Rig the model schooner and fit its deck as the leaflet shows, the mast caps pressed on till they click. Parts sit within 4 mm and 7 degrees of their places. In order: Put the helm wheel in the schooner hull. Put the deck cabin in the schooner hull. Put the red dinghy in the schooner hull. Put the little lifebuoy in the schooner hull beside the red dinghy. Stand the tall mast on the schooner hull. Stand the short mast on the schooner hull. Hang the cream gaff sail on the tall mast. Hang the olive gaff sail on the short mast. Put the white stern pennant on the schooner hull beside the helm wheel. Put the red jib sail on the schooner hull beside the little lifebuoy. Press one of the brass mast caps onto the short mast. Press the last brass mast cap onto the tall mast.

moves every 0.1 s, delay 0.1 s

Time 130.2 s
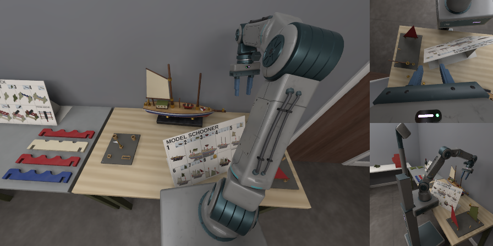C551 R562603371508589455402500482043e550531312 E493551

R518518499502481500500
R517519499502481501500
R516519500502480501500
R516520500502480501500
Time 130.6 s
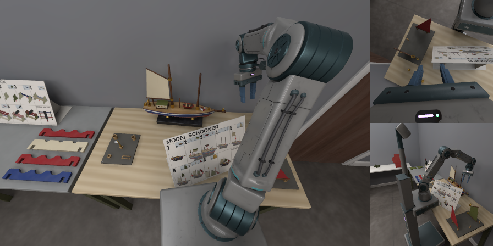C551 R570611370520590462411501455043e551530310 E493551

R515521500502481501500
R515521500502481501500
R515521499502481501500
R515521499501481502500
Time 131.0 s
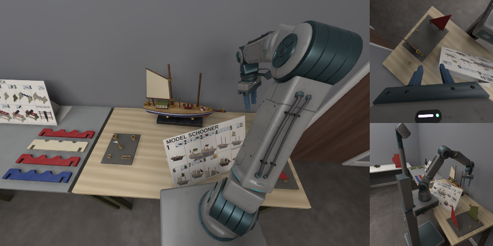C551 R576620370528592472427501431043e553529308 E493551

R516521499501481502500
R516522499501481502500
R515523498501481501500e511501495
R515523498501480501500
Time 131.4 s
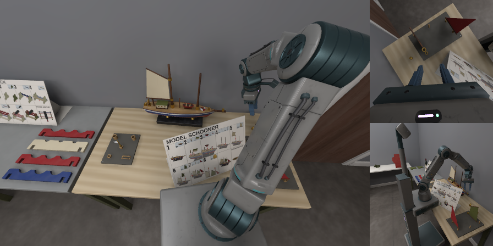C551 R583629370533593482450501414043e556529306 E493551

R516524498501480502500
R516524498501481502500
R516525497501482502500
R517525496500486502500
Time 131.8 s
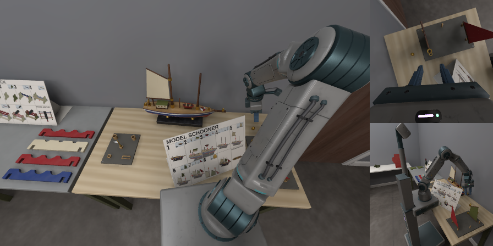C551 R590639369535594493477502403043e561530305 E493551

R516524496500491501500
R513519496500496500500
R508512497
R504506498
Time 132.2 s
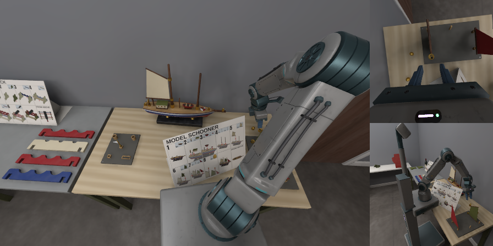C551 R597650368534594498491501400043e566534306 E493551

R502503499
R501501500
hold
hold
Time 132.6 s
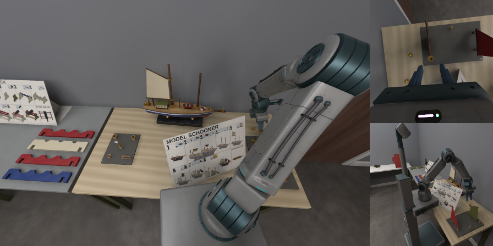C551 R598651367534594498491502400043e567534307 E493551

hold
R503507500
R506514500501499500500
R508519501
R508519500
